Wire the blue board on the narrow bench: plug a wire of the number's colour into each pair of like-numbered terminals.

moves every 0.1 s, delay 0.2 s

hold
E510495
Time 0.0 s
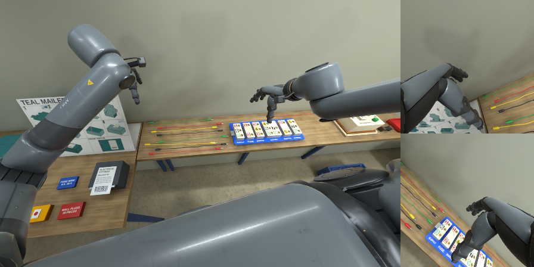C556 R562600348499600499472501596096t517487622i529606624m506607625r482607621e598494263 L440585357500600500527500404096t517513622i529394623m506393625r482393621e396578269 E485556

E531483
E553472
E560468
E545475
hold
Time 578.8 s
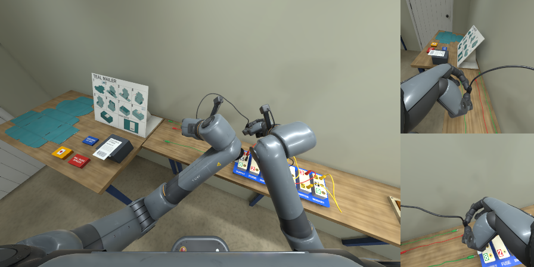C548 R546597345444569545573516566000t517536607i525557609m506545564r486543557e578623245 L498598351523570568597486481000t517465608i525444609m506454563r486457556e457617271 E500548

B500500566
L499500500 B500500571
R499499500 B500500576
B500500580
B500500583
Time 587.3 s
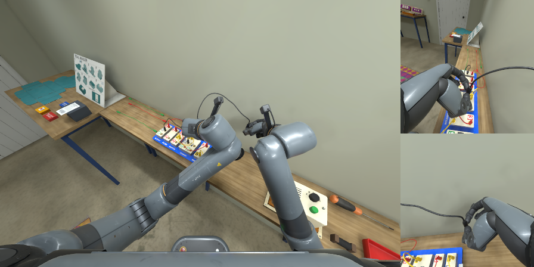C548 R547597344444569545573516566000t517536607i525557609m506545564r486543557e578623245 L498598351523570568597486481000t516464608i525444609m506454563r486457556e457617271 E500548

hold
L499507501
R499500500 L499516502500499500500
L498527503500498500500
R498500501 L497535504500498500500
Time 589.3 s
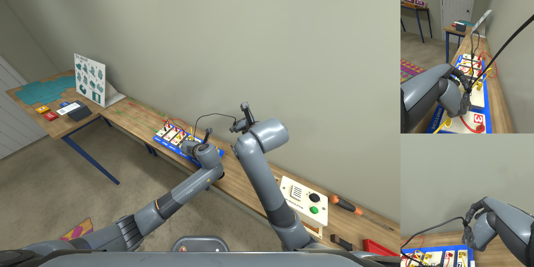C548 R535599350444569545574517566000t517536607i525557609m506545564r486543557e574623252 L493637357520569569598486486000t515464608i525444609m506454563r486457556e447622260 E500548

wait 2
L500501499
L500502499
L500503499
L500503499
L500503499
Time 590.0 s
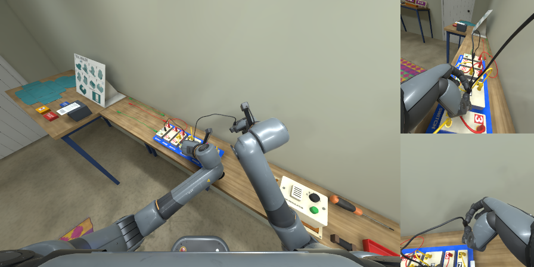C548 R535599350444569545574517566000t517536607i525557609m506545564r486543557e574623252 L493637357520569569598486486000t515464608i525444609m506454563r486457556e448622260 E500548

L500503499
hold
L500502500
L500502500
L500502500
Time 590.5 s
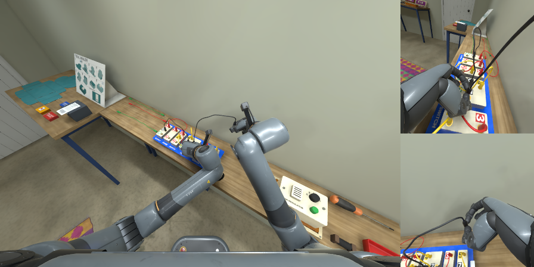C548 R535599350444569545574517566000t517536607i525557609m506545564r486543557e574623252 L493639357520569569598486486000t515464608i525444609m506454563r486457556e447623259 E500548

hold
L500501500
L500502500
hold
L500502500
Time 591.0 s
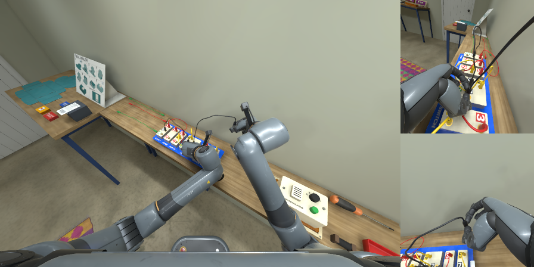C548 R535599350444569545574517566000t517536607i525557609m506545564r486543557e574623252 L493640357520569569598486486000t515464608i525444609m506454563r486457556e447623259 E500548

hold
L500501500
L500502500
hold
L500500500t505484491i499515490
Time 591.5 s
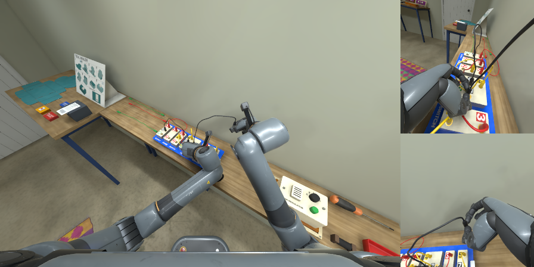C548 R535599350444569545574517566000t517536607i525557609m506545564r486543557e574623252 L493640357520569569598486486000t515464608i525444609m506454563r486457556e447623259 E500548

Lt505482490i499517489
hold
hold
hold
hold
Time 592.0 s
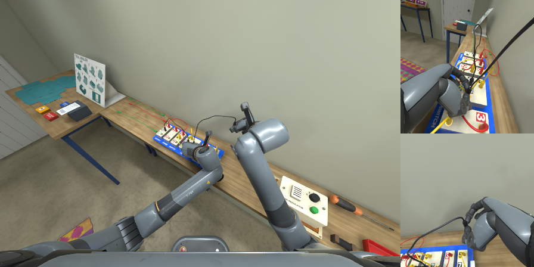C548 R535599350444569545574517566000t517536607i525557609m506545564r486543557e574623252 L493640357520569569598486486000t515464608i525444610m506454563r486457556e447623259 E500548

L500499500t505483491i499515490
L500497500t504486493i499513492
L501497502
L502499504
L501501503
L501502501
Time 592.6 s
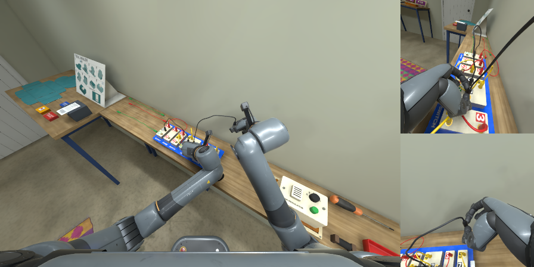C548 R535599350444569545574517566000t517536607i525557609m506545564r486543557e574623252 L493640357520569569598486486000t515464608i525444610m506454563r486457556e448623259 E500548

L500502500
hold
L500501500
L500502500
hold
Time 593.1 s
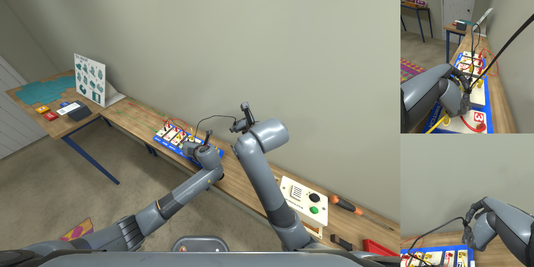C548 R535599350444569545574517566000t517536607i525557609m506545564r486543557e574623252 L493640358520569569598486486000t515464608i525444610m506454563r486457556e448622260 E500548

hold
hold
hold
L500502500
hold
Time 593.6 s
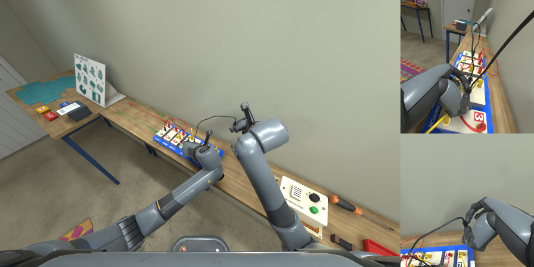C548 R535599350444569545574517566000t517536607i525557609m506545564r486543557e574623252 L493641358520569569598486486000t515464608i525444610m506454563r486457556e448623260 E500548

L500503500
L500504500t505483491i499516490
L499504500t505481489i498518488
L499505500t506478486i499520485
L500506500t506476484i498522483
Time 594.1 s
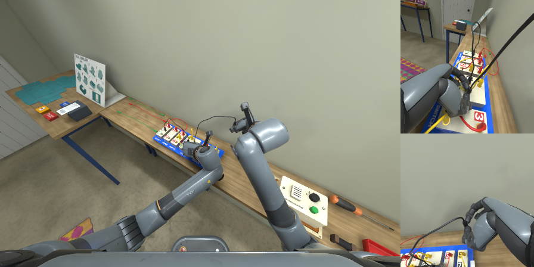C548 R535599350444569545574516566000t517536607i525557609m506545564r486543557e574623252 L493641358520569570598486486000t515464608i525444610m506454563r486457556e448623260 E500548

L500507500t507473482i498524480
L499508500t507472481
Li498525479
hold
hold
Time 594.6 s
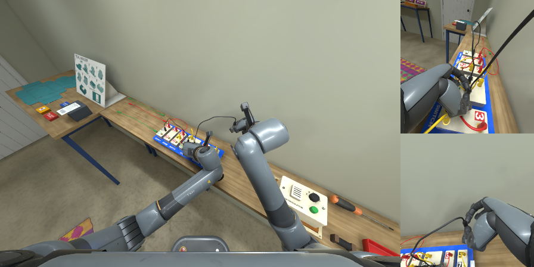C548 R535599350444569545574516566000t517536607i525557609m506545564r486543557e574623252 L493642359520569569598486486000t515464608i525444610m506454563r486457556e448623260 E500548

L499505500t507475483i498523481m500501501r500500501
L499502500t505486491i499512490m500501505r500501504
L499499500t503500498i500499497m500501507r500502509
L499496500t503505500i501494499m500502508r500502507
L500490501501500499500t503506500i501493500m500500507r500501505
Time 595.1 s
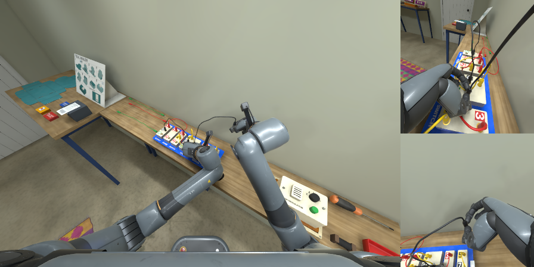C548 R535599350444569545574517566000t517536607i525557609m506545564r486543557e574623252 L493642358519570569598486486000t515464608i525444610m506456566r487459557e448623260 E500548

L501485502t501505500r500500506
L501489502t500502499i500498500r500500504
Lt499500500m500500501
Li500501500
L500499500t500496500i500503500
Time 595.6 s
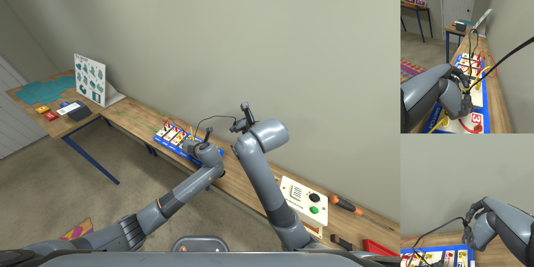C548 R535599350444569545574517566000t517536607i525557609m506545564r486543557e574623252 L493637359520570569598486486006t518470607i525437609m506456575r487460567e449622260 E500548

Lt500495500i499505500
L500500500i499505500
Lt500497500i500505500
Lt500502500i499505500
Lt500503500i499505500
Li499506499
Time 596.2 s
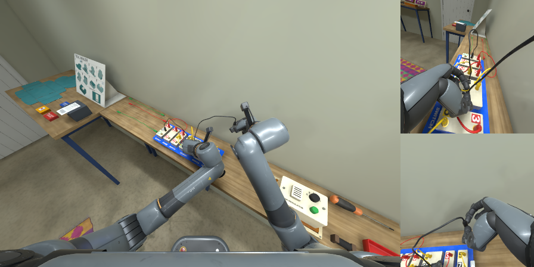C548 R535599350444569545574517566000t517536607i525557609m506545564r486543557e574623252 L493637359520569569598486486000t517465608i525443609m506456575r487460567e449622260 E500548

Li499506499
Lt501496499i500503498r500500499
Lt501490497i499506496m500500497r500500497
Lt502486494i499509493
Lt502486494i499511493m500500497r500500497
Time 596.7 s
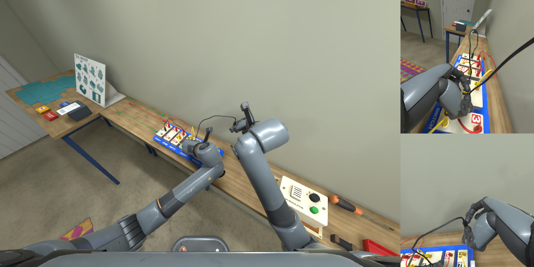C548 R535599350444569545574516566000t517536607i525557609m506545564r486543557e574623252 L493637359520569569598486486000t517469608i524448610m506456575r487460567e449622260 E500548

Lm500500497r500500497
Lm500500497r500500497
L500501500i499512492m500500497r500500497
L500502500m500500497r500500497
L500503500
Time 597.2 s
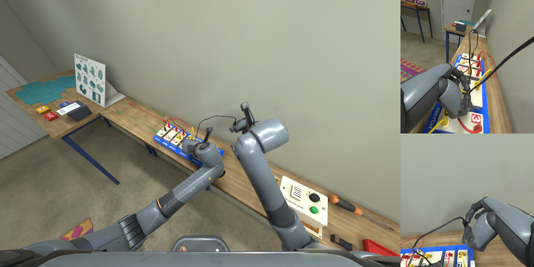C548 R535599350444569545574516566000t517536607i525557609m506545564r486543557e574623252 L493637359520569569598486486000t517467608i524447610m506456570r487460562e449622260 E500548

L500505500m500500497r500499497
L500507501
L500509501m500500497
L500509501m500499498r500499499
hold
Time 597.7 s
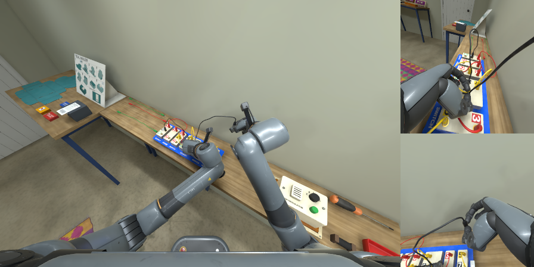C548 R535599350444569545574516566000t517536607i525557609m506545564r486543557e574623252 L493638359520569569598486486000t517467608i524447610m506456566r487459558e449622261 E500548

L501506501
hold
hold
hold
L501501501r500499500
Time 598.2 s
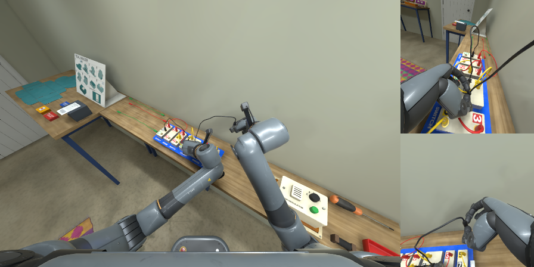C548 R535599350444569545574516566000t517536607i525557609m506545564r486543557e574623252 L493639359520569569598486486000t516467608i524447610m506455564r487458557e449622260 E500548

L501499501t503489495i500508494m500501502r500500502
L502498501t502496497i500499497m500501507r500501505
L501497501t502501499i501493499m500500508r500502508e498499504
L501494501t502503500i501492500m500500506r500501506
L500492501i500493500m500500505r500501505
L500495500i500497500
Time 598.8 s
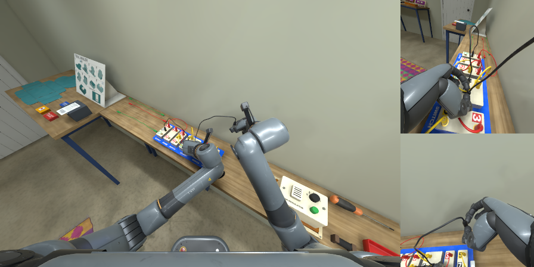C548 R535599350444569545574517566000t517536607i525557609m506545564r486543557e574623252 L493639359520570569598486486000t516466607i525443609m506456570r487459562e449622260 E500548

L500498500t500501500
Li500501500
Lt500494500i500505500
Lt500494500
L500501500i500505500
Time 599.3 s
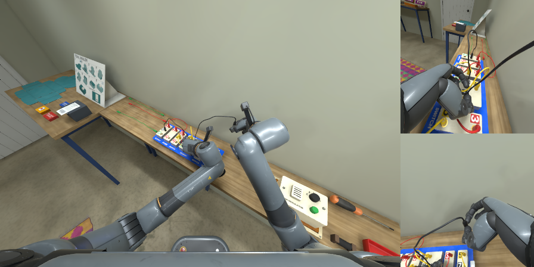C548 R535599350444569545574517566000t517536607i525557609m506545564r486543557e574623252 L493636359520570569598486486005t518469608i525438609m506456575r487460567e449622261 E500548

Li500505500
Lt500503500i500505500
Li499505500
Li500505500
Li500505499
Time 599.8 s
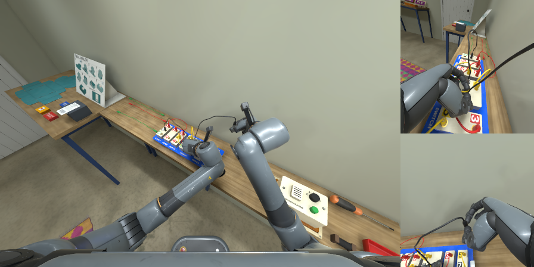C548 R535599350444569545574517566000t517536607i525557609m506545564r486543557e574623252 L493637359520569569598486486000t518466608i525446609m506456575r487460567e449622261 E500548

Lt500496499i500502499
Lt501492498i500504497m500500498r500499498
L501501500t501490496i500507495m500500497r500500497
L500502500t501492497i500506496m500500497r500500497
L500504500t501491496i499507495m500500497r500500497
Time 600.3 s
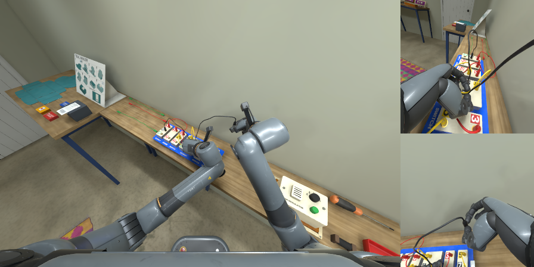C548 R535599350444569545574517566000t517536607i525557609m506545564r486543557e574623252 L493637359520569569598486486000t517467608i524448609m506456574r487460565e449622261 E500548

L499507500t501490496i499508495m500500497r500500497
L499509500t502489495i499509494m500500497r500500497
L499512501t502488495i499510494m500500497r500500497
L499513502t502487494i499511493m500500497
Lm500500497r500499497
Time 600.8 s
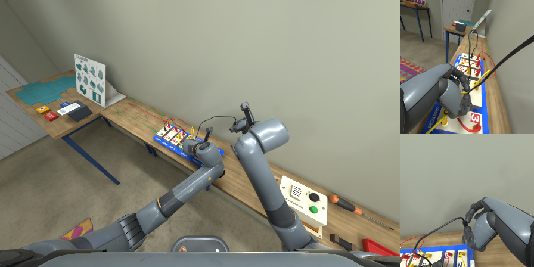C548 R535599350444569545574516566000t517536607i525557609m506545564r486543557e574623253 L494637360520569570598485486000t517466608i524448609m506456569r487460561e449622262 E500548

Lm500500497
hold
Lt502487495m500499498r500499499
L499513502
L500514502
L500516503
L500517503
L499514502
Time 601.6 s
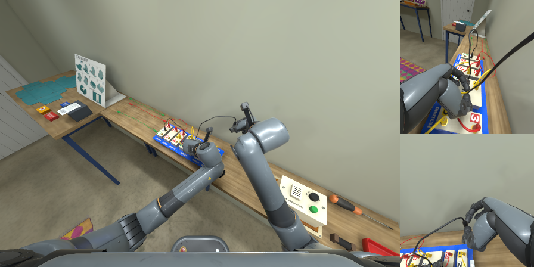C548 R535599350444569546574516566000t517536607i525557609m506545564r486543557e574623253 L494637360520568570598485486000t516466607i524448608m506455564r487458557e449622262 E500548

hold
hold
hold
hold
hold
L499515501
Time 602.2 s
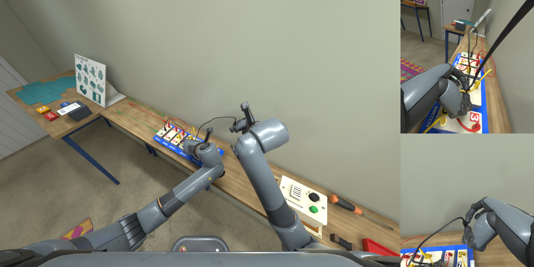C548 R535599350444569545574516566000t517536607i525557609m506545564r486543557e574623253 L494638361521569570598485486000t516465606i524450607m506455564r487458557e449622262 E500548

L499517502
L499519502
L499521502
L499521501i499508497r500499500
hold
hold
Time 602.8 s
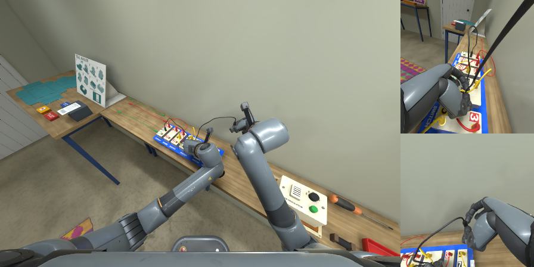C548 R535598350444569546574516566000t517536607i525557609m506545564r486543557e574623253 L494639361521568570598485486000t517465606i524450605m506455563r487458557e449622262 E500548

L499514501t502490498i500506499m500500501
L499508501t501495499i500499501m500501505r500502504
L499503502t501502501i501491503m500500506r500502507
L499499501t500504501i501489503m500501508r500500507
L498496498t500505502i501489504m500500509r500500506
L498493496i501494501m500500506r500501504
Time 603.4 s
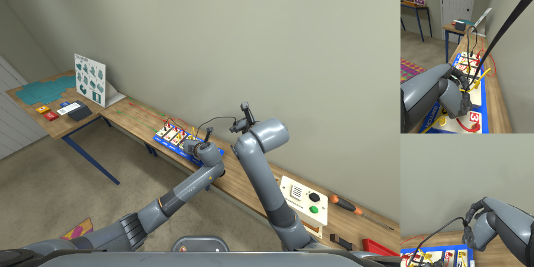C548 R535599350444569545574516566000t517536607i525557609m506545564r486543557e574623253 L494638360520569569598485486000t517465606i525447606m506456568r487459560e450622262 E500548

L498495496t500501500i500499500m500500502
L499498498
hold
Lt500496500i500503500
Lt500495500i499505500
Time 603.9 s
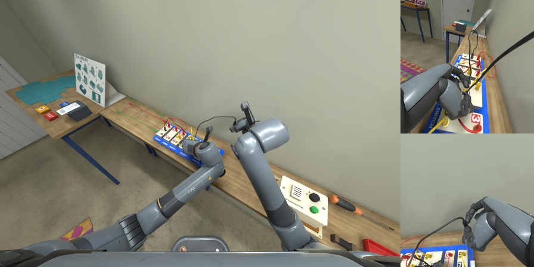C548 R535598350444569545574516566000t517536607i525557609m506545564r486543557e574623252 L493636359520570569598486486006t517470607i525438609m506456575r487460567e449622261 E500548

hold
Lt500497500i499505500e497499502
Li499505500
L500501500t500497500i499505500
Lt500502500i499505499
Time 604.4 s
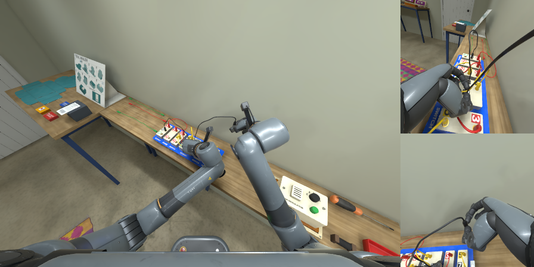C548 R535599350444569545574517566000t517536607i525557609m506545564r486543557e574623252 L493637359520569569598486486000t517465607i525443609m506456575r487460567e449622261 E500548

Li499506499
hold
Lt500499500i500501499
Lt501494498i500504497m500500499r500500499
L500502500t501490496i499507495m500500497r500500497
